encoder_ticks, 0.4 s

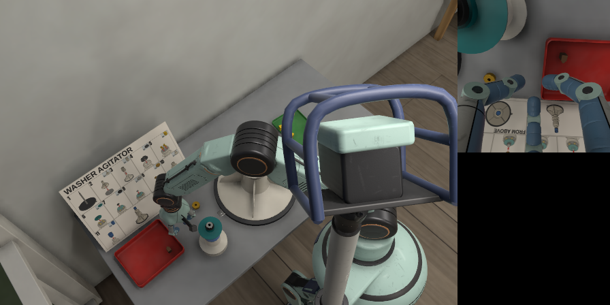R joints -37 44 91 -7 38 -19, 425 340 135, 2 1 -100, 48 88 2, 25, tips 0 -21 147, 18 10 147, -18 10 146. Torso joints 286. Base. Camera -125 540 1463, 41 -33 -85, -69 -73 -5
1624,2550,3087,1966,2481,1835,25,0,-21,147,18,10,147,-18,10,146,286,0,0,2048

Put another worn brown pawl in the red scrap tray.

1696,2374,3223,1982,2517,1675,25,0,-21,147,18,10,147,-18,11,147,286,0,0,2048
